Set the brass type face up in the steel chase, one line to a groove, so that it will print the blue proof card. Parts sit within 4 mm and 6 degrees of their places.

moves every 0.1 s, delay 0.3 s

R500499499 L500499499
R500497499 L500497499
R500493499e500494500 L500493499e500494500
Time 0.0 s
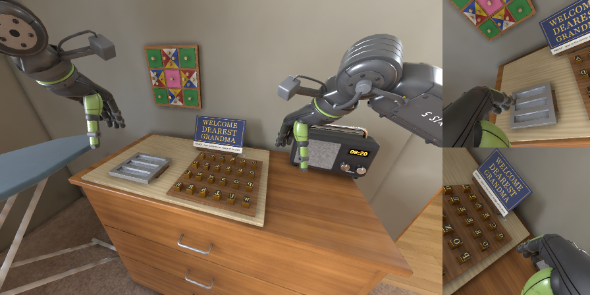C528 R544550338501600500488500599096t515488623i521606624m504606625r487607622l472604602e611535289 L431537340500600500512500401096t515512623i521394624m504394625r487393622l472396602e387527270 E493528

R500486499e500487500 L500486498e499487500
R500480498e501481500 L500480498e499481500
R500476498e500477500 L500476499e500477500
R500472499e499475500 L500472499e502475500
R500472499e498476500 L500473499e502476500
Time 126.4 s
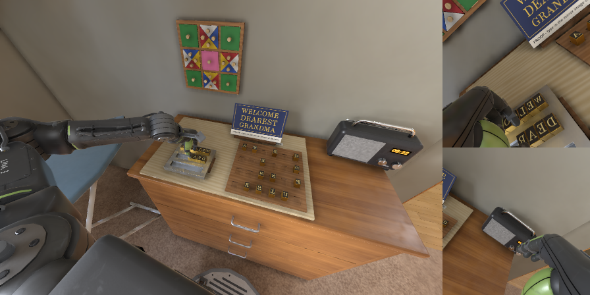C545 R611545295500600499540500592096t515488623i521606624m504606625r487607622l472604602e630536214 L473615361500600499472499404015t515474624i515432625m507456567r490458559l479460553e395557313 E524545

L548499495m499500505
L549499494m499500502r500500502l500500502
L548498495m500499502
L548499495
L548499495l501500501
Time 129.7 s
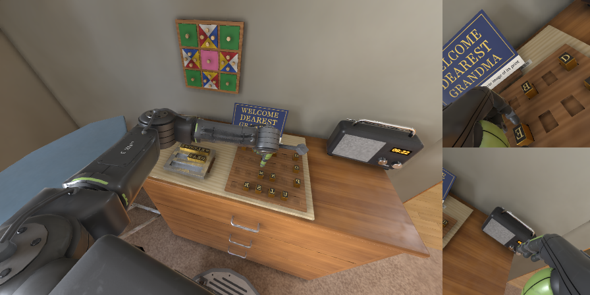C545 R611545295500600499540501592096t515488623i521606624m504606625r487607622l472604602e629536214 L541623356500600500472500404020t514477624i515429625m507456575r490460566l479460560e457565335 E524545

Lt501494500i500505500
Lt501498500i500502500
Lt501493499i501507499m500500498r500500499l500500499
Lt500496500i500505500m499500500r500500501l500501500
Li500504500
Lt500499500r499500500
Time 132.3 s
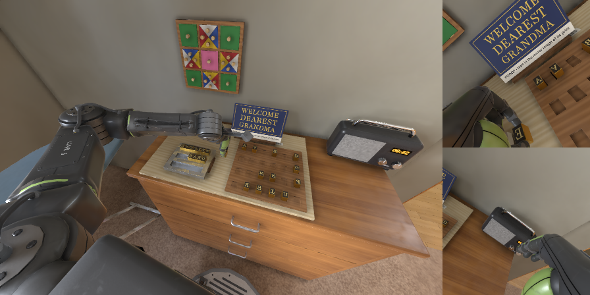C545 R611545295500600499540501592096t515488623i521606624m504606625r487607622l472604602e629536214 L497613360500600500472500404010t515471624i516436625m506455563r490457556l478458551e413558326 E524545

L452499503
L457500503
L465502502
L474503502
L483504501
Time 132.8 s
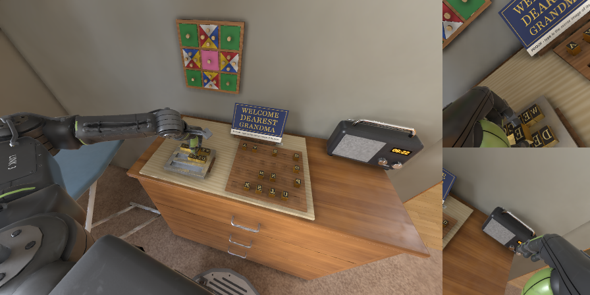C545 R611545295500600499540501592096t515488623i521606624m504606625r487607622l472604602e630536214 L471613362500600500472500404010t515471624i516436625m506455563r490457556l478458551e393556310 E524545

L489503500
hold
hold
hold
hold
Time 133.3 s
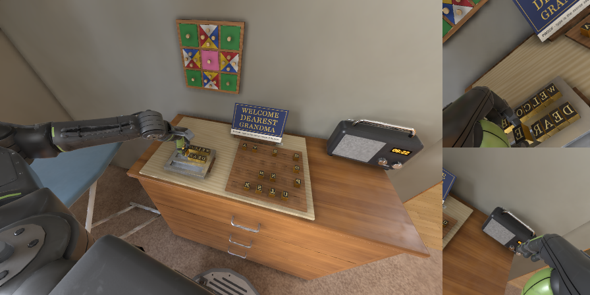C545 R611545295500600499540501592096t515488623i521606624m504606625r487607622l472604602e630536214 L462615362500600500472500404010t515471624i516436625m506455563r490457556l478458551e388555304 E524545

hold
L501499499
Lt502484495
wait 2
L500499499501499501500
L500500499501497501500
L500502499500497501500
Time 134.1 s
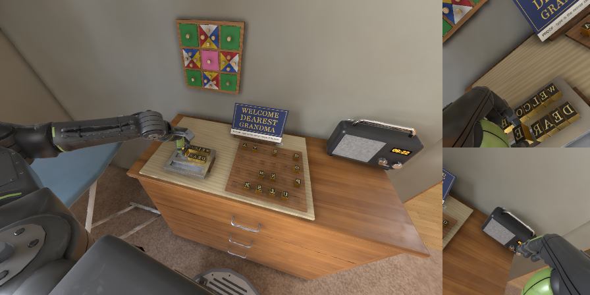C545 R611545295500600499540501592096t515488623i521606624m504606625r487607622l472604602e630536214 L463615362500600500472500404010t515471624i516436625m506455563r490457556l478458551e388555304 E524545

L500503499
L500504499
L500505499
L500504499
L500504499
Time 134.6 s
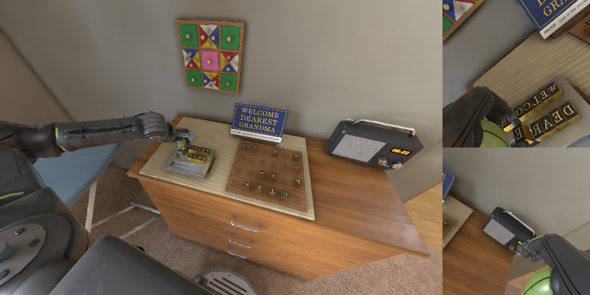C545 R611545295500600499540501592096t515488623i521606624m504606625r487607622l472604602e630536214 L463616362499600500475499403010t515471624i516436625m506455563r490457556l478458551e389556305 E524545

L500504499
L500504500
L500504500
L501503499
L502502498
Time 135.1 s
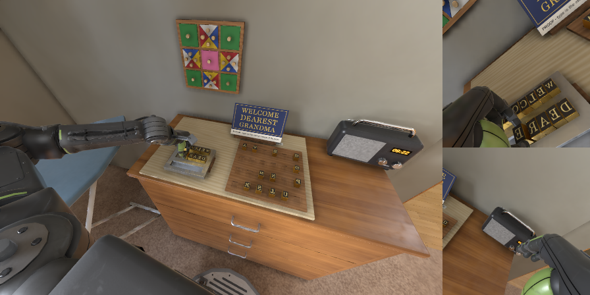C545 R611545295500600499540501592096t515488623i521606624m504606625r487607622l472604602e630536214 L463620362499600500475500403010t515471624i516436625m506455563r490457556l478458551e389557306 E524545

L502501498t503485495
hold
hold
L500499499t502488497i501512497
Lt500495499i500505499
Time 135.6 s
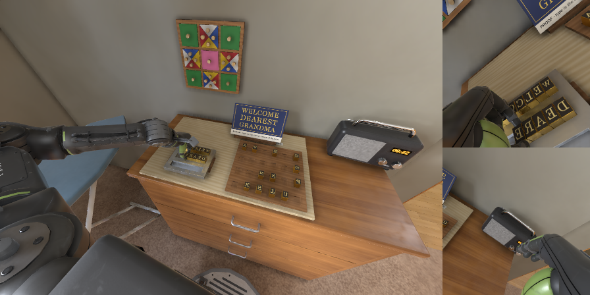C545 R611545295500600499540501592096t515488623i521606624m504606625r487607622l472604602e630536214 L463622362499600500475500403010t515471624i516436625m506455563r490457556l478458551e390557306 E524545

Lt500501500i500499500
Lt500503500i501497500
hold
L500498499i500499500
L500493499m500501502r500501501l500501501
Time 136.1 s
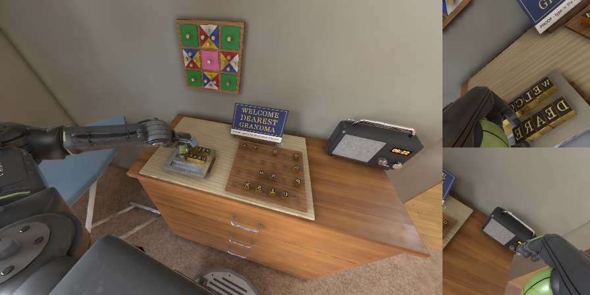C545 R611545295500600499540501592096t515488623i521606624m504606625r487607622l472604602e630536214 L463622362499600500475500403013t515472624i516434625m506455563r490457556l478458551e390557306 E524545

L500487498t500501500i499499500m500501505r500501502l500500503
L503484497m500502507r500502506l501502505
L508483494m500501507r500501504l500501503
L516487490t500501501m500500505r500503504l501502504
L523491486i500499500m500499503r500502504l501501504
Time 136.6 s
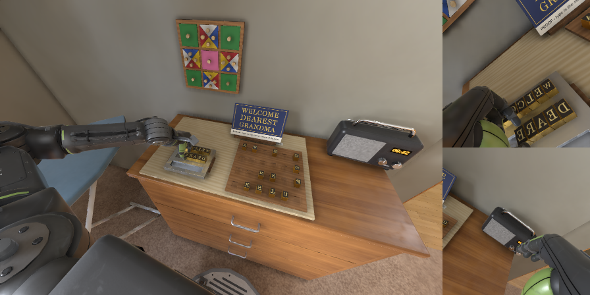C545 R611545295500600499540501592096t515488623i521606624m504606625r487607622l472604602e630536214 L464618362499600500475500403015t515474624i516432625m506456566r490458558l478459553e389556306 E524545

L531495482m500500502l501501503e518499520
L538497478m500500502l500500502
L543499475500501500500r500499501
L545500473r500499501
L545499473500501499500r500499501
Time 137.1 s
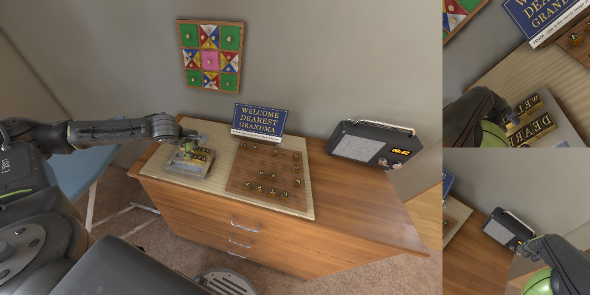C545 R611545295500600499540501592096t515488623i521606624m504606625r487607622l472604602e630536214 L476614356499600500475500403017t515476625i516431625m507457573r490461564l479461559e397557315 E524545

L545499473e545505527
L545499474e551505525
L545499474500501500500e553504522
L545499474
L544499474
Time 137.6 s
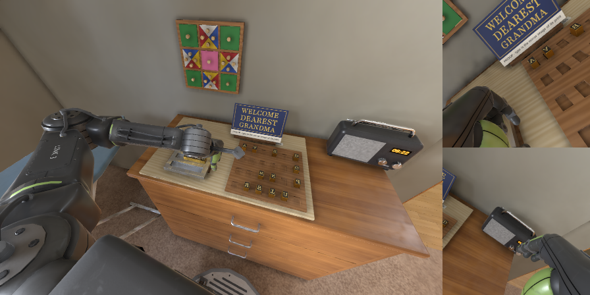C545 R611545295500600499540501592096t515488623i521606624m504606625r487607622l472604602e630536214 L500614342500600500473500404017t515476625i516430625m507457574r490460566l478461560e420560329 E524545

L541500476
L536502478500501499500
L528503482
L521505487e528503499
L513506491
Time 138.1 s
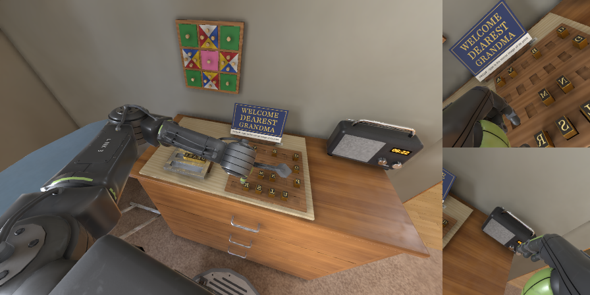C545 R611545295500600499540501592096t515488623i521606624m504606625r487607622l472604602e629536214 L523614329499600500473500404017t515476625i516430625m507457574r490460566l478461560e448564335 E524545

L507504495
L503502497
L500500499
hold
hold
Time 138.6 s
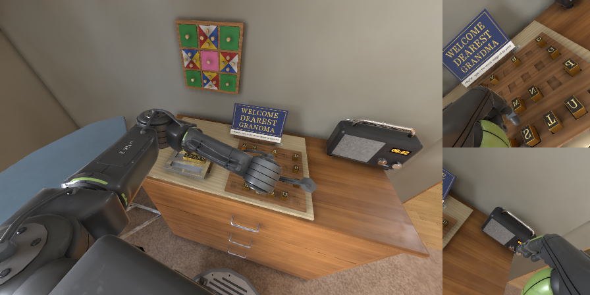C545 R611545295500600499540501592096t515488623i521606624m504606625r487607622l472604602e629536214 L532617324500600500472500404017t515476625i516430625m507457574r490460566l478461560e457566335 E524545

hold
hold
L498499500
hold
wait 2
L499504501t500502500i500498500
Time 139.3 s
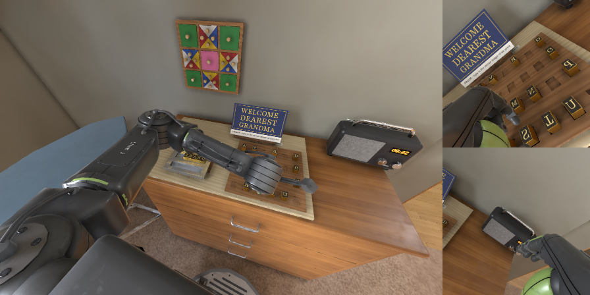C545 R611545295500600499540501592096t515488623i521606624m504606625r487607622l472604602e629536214 L532617324500600500472500404017t515476625i516430625m507457574r490460566l478461560e457566335 E524545

L499508501
L499510501
L499510500i499500500
L499508500
L499506500
hold
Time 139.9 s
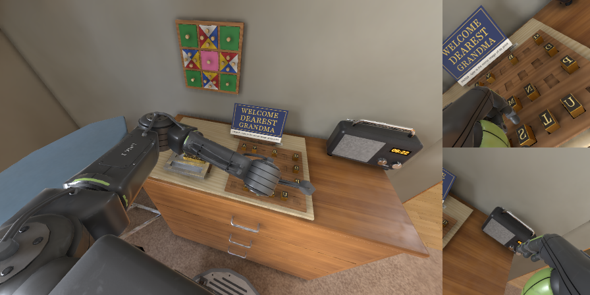C545 R611545295500600499540501592096t515488623i521606624m504606625r487607622l472604602e629536214 L532621324500600500472500404020t515477625i515429625m507457574r490460566l478461560e456568335 E524545

hold
hold
Lt500494500i500505500
hold
Lt500494500i500506500
Lt500495500i501506500
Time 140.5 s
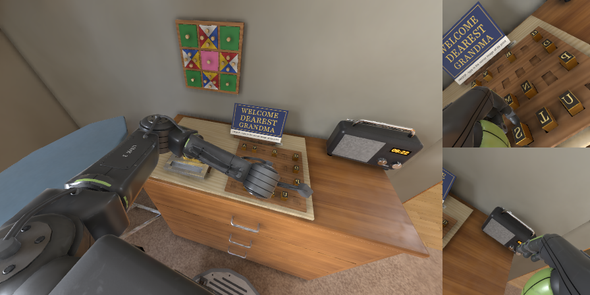C545 R611545295500600499540501592096t515488623i521606624m504606625r487607622l472604602e629536214 L532623324500600500472500404018t515476625i515430625m507457574r490460566l478461560e456569334 E524545

Lt500499500i500502500
Lt500493498i501507498m500500499r500500499l500500499
Lt501486496i502513496m500500497r500500497l501500497
Lt502482494i503517494
Lm500500497r500500497l501499497
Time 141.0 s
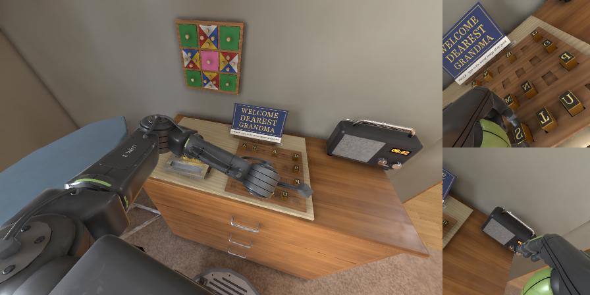C545 R611545295500600499540501592096t515488623i521606624m504606625r487607622l472604602e629536214 L532623325500600500472500404011t515471625i515434626m507457574r490460566l478461559e456569334 E524545

L499498499t501482494i502517494m500500497r500500497
L499493499m500500497l500500498
L498487500t502482495m500500497r500500497l500500498
L495481502
L490478504i503517495m500500497r500499497l500499498
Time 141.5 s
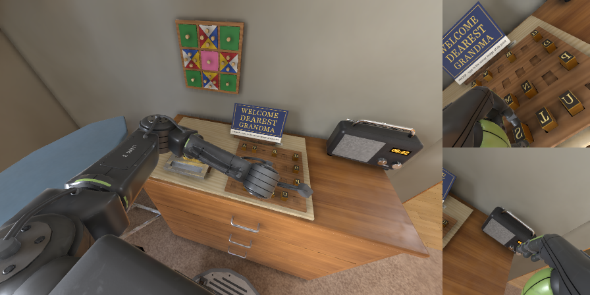C545 R611545295500600499540501592096t515488623i521606624m504606625r487607622l472604602e629536214 L532622324500600500472500404009t515470624i515435625m507457569r490460561l479460555e456569334 E524545

L482481508e481486503
L473487513m500500497l500499498e469487502
L464493518m500499498r499499499e457491499
L458497521e448494495
L453498524e444495489
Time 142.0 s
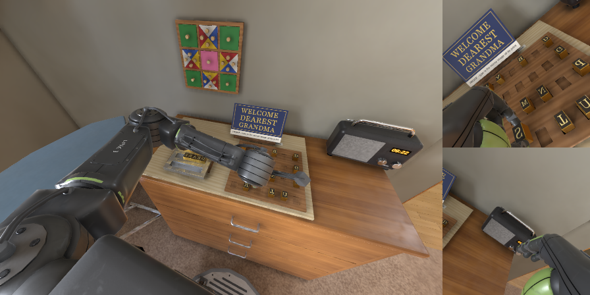C545 R611545295500600499540501592096t515488623i521606624m504606625r487607622l472604602e629536214 L525613328500600500472500404009t515470624i516435625m507456565r490459557l478459552e448563336 E524545

L451499525m500499499r500499499l500499499e440494484
L450499526e441492479
L450499526
L450499526
L450498525
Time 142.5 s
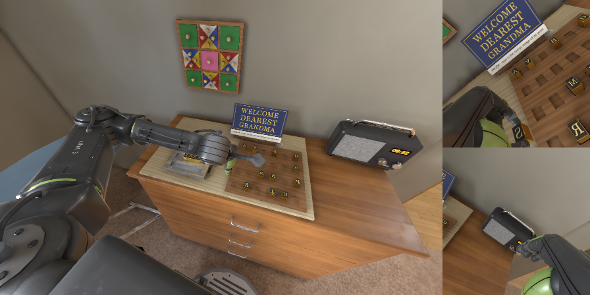C545 R611545295500600499540501592096t515488623i521606624m504606625r487607622l472604602e629536214 L501613341500600500472500404010t515470624i516435625m507455563r490458556l478458551e418559329 E524545

L450499525
L451499525
L454499523
L459500521
L467502517
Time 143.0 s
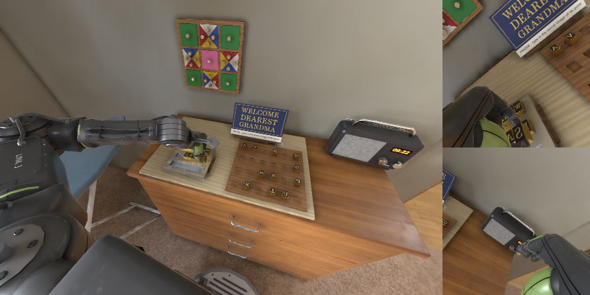C545 R611544295500600499540500592096t515488623i521606624m504606625r487607622l472604602e630536214 L475612355500600500472500404010t515470624i516435625m507455563r490458556l478458551e394556311 E524545

L475503512
L484503507
L491502504
L496501501
hold
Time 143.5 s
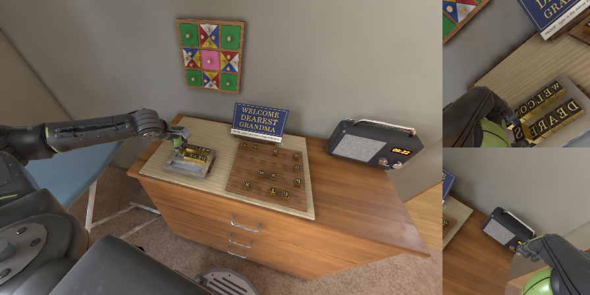C545 R611544295500600499540501592096t515488623i521606624m504606625r487607622l472604602e630536214 L459614363500600500472500404010t515469624i516435625m507455563r490458556l478458551e386555301 E524545

hold
L500498499
hold
L500499499501499501500
L501501499
L501503498
L500504499e501497502
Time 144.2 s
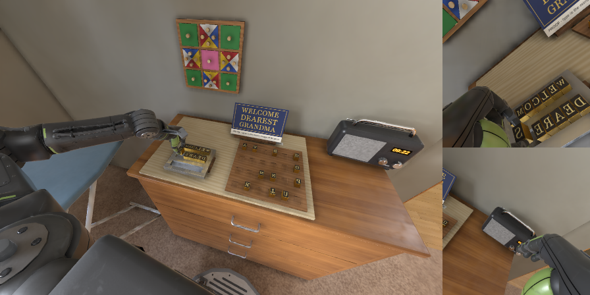C545 R611544295500600499540501592096t515488623i521606624m504606625r487607622l472604602e630536214 L458615364500600500472500404010t515469624i516435625m507455563r490458556l478458551e386555301 E524545

L500505499
L500504499
L499505498
L499504499
L499504499
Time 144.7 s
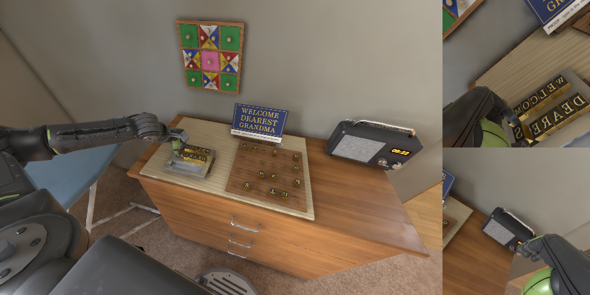C545 R611545295500600499540501592096t515488623i521606624m504606625r487607622l472604602e630536214 L458618364499600500473500404010t515469624i516435625m507455563r490458556l478458551e386556302 E524545

L500504499
L501503499
L502502499
L502501499
L501500498
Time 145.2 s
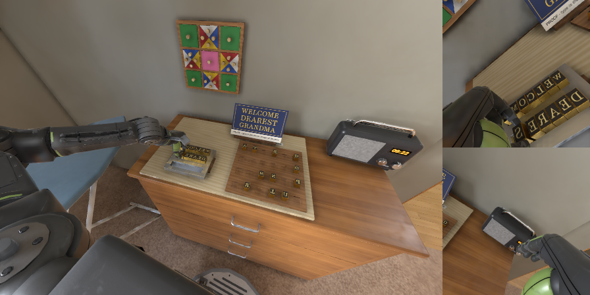C545 R611545295500600499540501592096t515488623i521606624m504606625r487607622l472604602e630536214 L458621364499600500473500404010t515469624i516435625m507455563r490458556l478458551e386556302 E524545

hold
L500499499
hold
L500499499
hold
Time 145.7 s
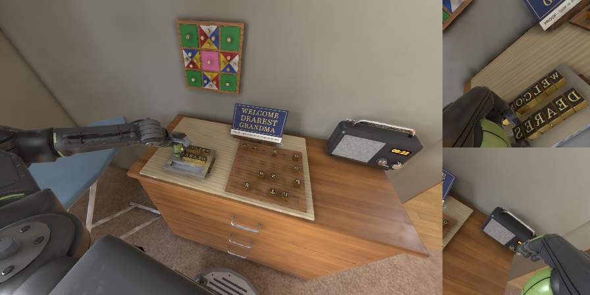C545 R611545295500600499540501592096t515488623i521606624m504606625r487607622l472604602e630536214 L459622364499600500473500404010t515470624i516435625m507455563r490458556l478458551e387556303 E524545

hold
hold
L501499498
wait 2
Lt503485495i502515495r500499500
Lt501494498i501507498
Lt500501500i500499500r500501500
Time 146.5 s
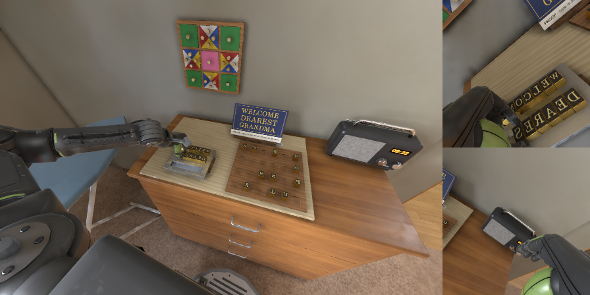C545 R611545295500600499540501592096t515488623i521606624m504606625r487607622l472604602e630536214 L459622363499600501473500404010t515470624i515435625m507455563r490457556l478458551e387556303 E524545

L500498499500499500500t500503500i500497500r500501500
Lt500504500i500496500
L500498499
L500493499t500503500i500499500m500501503r500501502l500501501
L500487498m500501506r500501506l501503503
L503484497t500501500l500501504
L509483495500501500500m499500506l500501503
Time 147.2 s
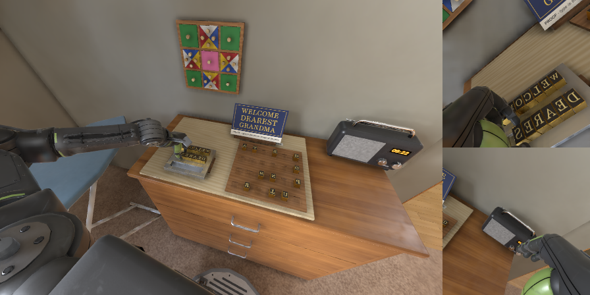C545 R611545295500600499540501592096t515488623i521606624m504606625r487607622l472604602e630536214 L459622363499600500474500404017t515474624i515430625m507455563r490458556l478458551e387556303 E524545

L517487490m499500505r500500502l501501505
L525490486m500501504r500500502
L534495482m500500502r500500502l501500504
L541498479m500500502r500500502
L546499475r500500502l500500501e532503532
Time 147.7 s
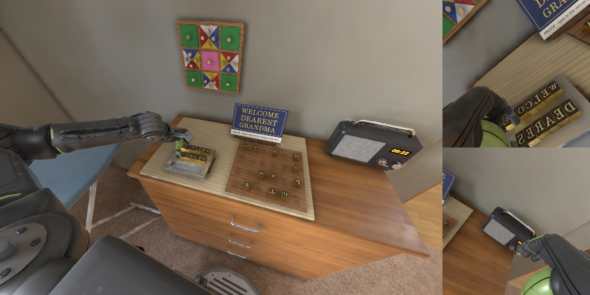C545 R611545295500600499540501592096t515488623i521606624m504606625r487607622l472604602e630536214 L464615360499600500473500404017t515476624i515430625m506456572r490459563l479461557e389556306 E524545

L548499474
L548499474r500501501
L548499474
L549499474e552506529
L549499474e557506525
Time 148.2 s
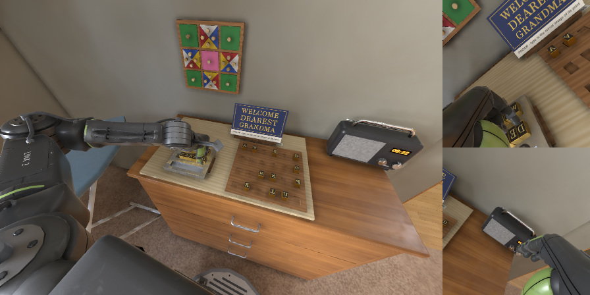C545 R611545295500600499540501592096t515488623i521606624m504606625r487607622l472604602e630536214 L487614349499600501473500404017t515476624i515430625m506457574r490459565l479461560e407559322 E524545

L548499474e559506520
L548499474499501499500e559506514
L548500474e560506509
L547500474e561505504
L544500476
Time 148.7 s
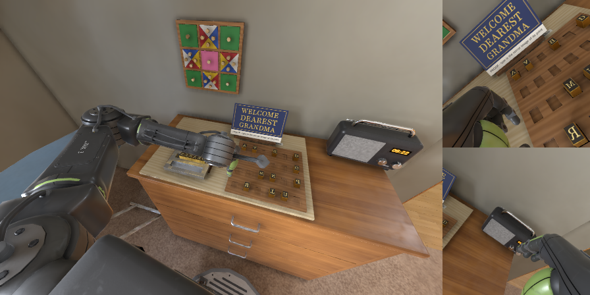C545 R611545295500600499540501592096t515488623i521606624m504606625r487607622l472604602e629536214 L514614335499600501473500404017t515476624i515430625m506457574r490460566l479461560e437562334 E524545

L538501479
L531503483
L523505487
L514505491
L508504495
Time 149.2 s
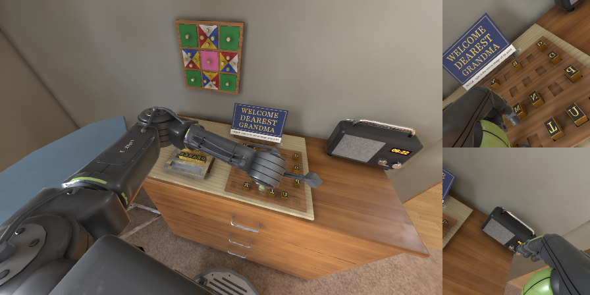C545 R611545295500600499540501592096t515488623i521606624m504606625r487607622l472604602e629536214 L537615323500600500472500404017t515476624i515430625m506457574r490460566l479461560e464565334 E524545

L503502497
hold
hold
hold
hold
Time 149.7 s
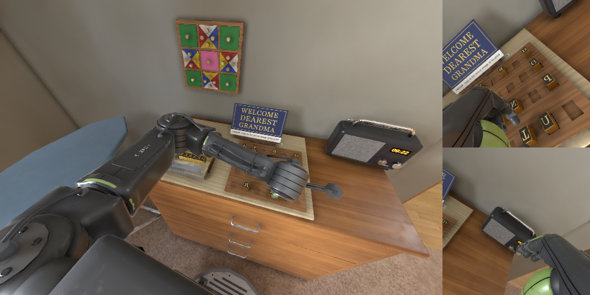C545 R611545295500600499540501592096t515488623i521606624m504606625r487607622l472604602e629536214 L543617320500600500472500404017t515476624i515430625m506457574r490460566l479461560e469567333 E524545

L498499500
L498499501
hold
L498499500
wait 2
L499504501t500502500i500498500
